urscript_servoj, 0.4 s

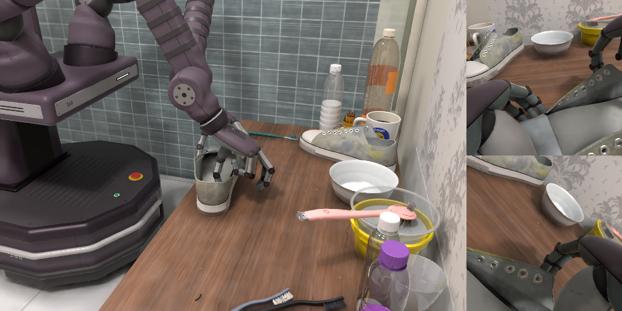R joints -14 54 -20 102 -5 -9 -8, 661 -207 44, -1 -6 -100, 97 23 -2, 76, tips 15 -4 139, 23 87 141, 7 87 140, -9 32 70, -22 32 63. L joints 7 64 31 110 37 -45 -26, 568 -68 34, 12 -49 -87, -97 -23 0, 96, tips 15 13 140, 21 -99 141, 4 -97 141, -13 -92 136, -28 -96 121. Torso joints 228. Camera 879 -965 521, -26 85 -46, 96 29 0
servoj([-0.2491, 0.9422, -0.3497, 1.7781, -0.0924, -0.1632, -0.1372]) # right
rq_move(85) # right
set_thumb([0.015, -0.004, 0.139]) # right
set_index([0.023, 0.087, 0.141]) # right
set_middle([0.007, 0.087, 0.140]) # right
set_ring([-0.009, 0.032, 0.070]) # right
set_little([-0.022, 0.032, 0.063]) # right
servoj([0.1140, 1.1157, 0.5326, 1.9213, 0.6398, -0.7784, -0.4599]) # left
rq_move(40) # left
set_thumb([0.015, 0.013, 0.140]) # left
set_index([0.021, -0.099, 0.141]) # left
set_middle([0.004, -0.097, 0.141]) # left
set_ring([-0.013, -0.092, 0.136]) # left
set_little([-0.028, -0.096, 0.121]) # left
set_torso([0.228])

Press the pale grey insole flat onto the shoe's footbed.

servoj([-0.2585, 0.9076, -0.3326, 1.8164, -0.0822, -0.1837, -0.1351]) # right
rq_move(89) # right
set_thumb([0.017, -0.002, 0.140]) # right
set_index([0.024, 0.087, 0.140]) # right
set_middle([0.006, 0.087, 0.140]) # right
set_ring([-0.009, 0.032, 0.069]) # right
servoj([0.1137, 1.1155, 0.5315, 1.9190, 0.6432, -0.7727, -0.4628]) # left
rq_move(73) # left
set_thumb([0.015, 0.000, 0.142]) # left
set_index([0.020, -0.090, 0.141]) # left
set_middle([0.005, -0.093, 0.141]) # left
set_ring([-0.013, -0.091, 0.136]) # left
